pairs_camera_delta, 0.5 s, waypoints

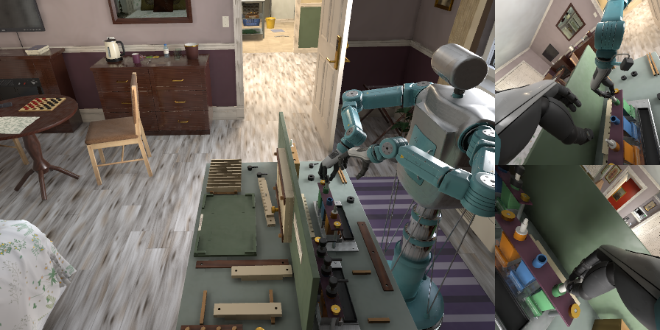R 357 61 1499, 0 83 56, -97 14 -22, 4, tips 15 34 125, 21 54 126, 4 53 126. L 392 23 1275, -12 74 66, 63 57 -52, 49, tips 15 -15 124, 21 -79 125, 4 -79 125. Base. Camera 1050, -2 -84 -54

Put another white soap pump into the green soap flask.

R: position x=+1 y=+18 z=+11 grip=-4 thumb thumb_x=+0 thumb_y=+5 thumb_z=-2 index index_x=-1 index_y=-2 index_z=-1 middle middle_x=+0 middle_y=-2 middle_z=-1 | L: position x=+0 y=+0 z=+0 grip=-1 thumb thumb_x=+0 thumb_y=+0 thumb_z=+0 index index_x=+0 index_y=+0 index_z=+0 middle middle_x=+0 middle_y=+0 middle_z=+0 | base forward=+0 left=+0 turn_left=+0.0
